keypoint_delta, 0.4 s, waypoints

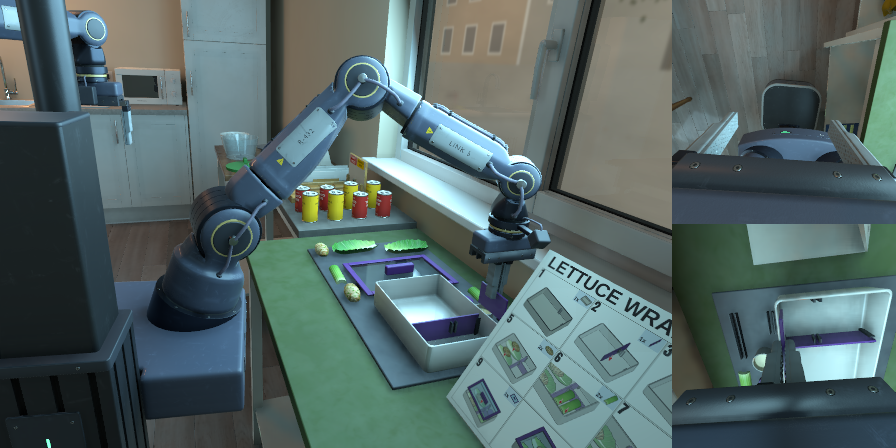R 323 397 731, 0 100 0, -95 0 -30, 3. L -518 187 967, 0 100 0, 98 0 18, 110. Base. Camera 530, 2 35 94, 100 -5 0

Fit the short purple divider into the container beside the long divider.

R448509479495501499504501502 L500500500500500500500500500 B500500500
